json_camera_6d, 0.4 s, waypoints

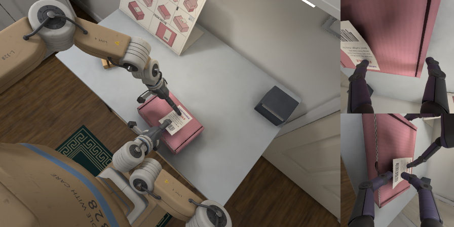R -18 49 757, 40 -29 87, 56 -67 -49, 18, tips 0 -19 146, 0 16 147. L -12 -51 832, 27 36 89, -62 -65 45, 126, tips 0 75 146, 0 -75 146. Base. Camera 1670, 4 -34 -94
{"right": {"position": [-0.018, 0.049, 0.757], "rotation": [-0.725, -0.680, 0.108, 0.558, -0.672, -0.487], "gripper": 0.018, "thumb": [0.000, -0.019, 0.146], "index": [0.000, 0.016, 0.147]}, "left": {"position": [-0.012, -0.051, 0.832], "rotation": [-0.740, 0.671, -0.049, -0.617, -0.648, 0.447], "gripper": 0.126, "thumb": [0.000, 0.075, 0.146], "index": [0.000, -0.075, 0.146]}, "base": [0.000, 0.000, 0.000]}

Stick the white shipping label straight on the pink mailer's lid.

{"right": {"position": [-0.031, 0.059, 0.749], "rotation": [-0.724, -0.681, 0.109, 0.559, -0.673, -0.485], "gripper": 0.016, "thumb": [0.000, -0.017, 0.146], "index": [0.000, 0.016, 0.146]}, "left": {"position": [-0.013, -0.051, 0.836], "rotation": [-0.740, 0.670, -0.051, -0.623, -0.656, 0.427], "gripper": 0.119, "thumb": [0.000, 0.075, 0.146], "index": [0.000, -0.066, 0.149]}, "base": [0.000, 0.000, 0.000]}
